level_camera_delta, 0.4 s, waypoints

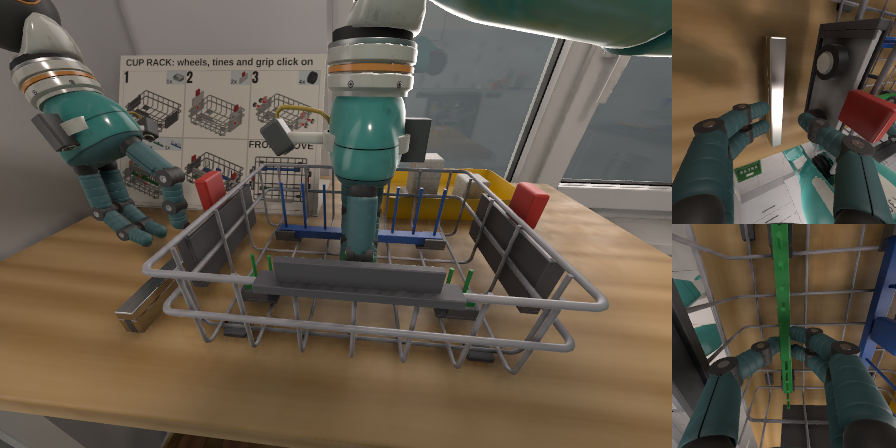R 22 158 192, -1 100 -5, 11 6 99, 5, tips 0 -10 144, 12 12 146, -12 12 147. L -212 155 258, 41 90 -18, 90 -43 -9, 31, tips 0 24 145, 12 -24 146, -12 -24 146. Base. Head -16 31. Camera 230, 0 51 86, 100 0 0

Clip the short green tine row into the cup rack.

R500503500500500500495t500529483i500471483m500469482 L500500500500500500501t500500500i500499500m500500500 B500500500
